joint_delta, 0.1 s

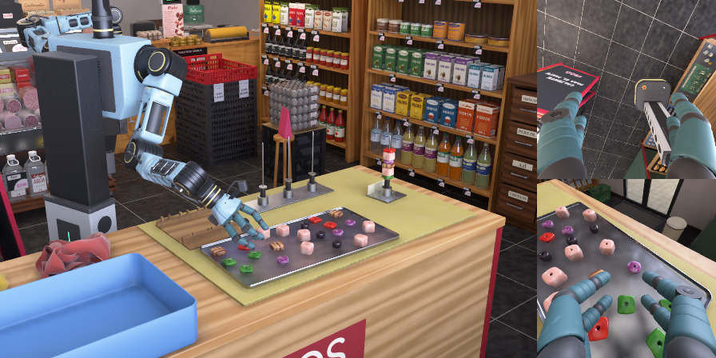R joints -28 -3 113 92 63 -64 41, -121 -682 73, 30 -70 -65, -92 -39 0, 40, tips 19 -28 131, 19 28 131, -19 28 131, -19 -28 131. L joints 123 75 -111 111 102 -98 126, 418 342 303, 0 0 -100, 0 -100 0, 112, tips 19 66 131, 19 -66 131, -19 -66 131, -19 66 131. Torso joints 822. Base. Camera -1313 -1493 751, 79 51 -34, 55 -84 0

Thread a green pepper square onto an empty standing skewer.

R517498492476491530484499i500500500m500500500r500500500 B500500500
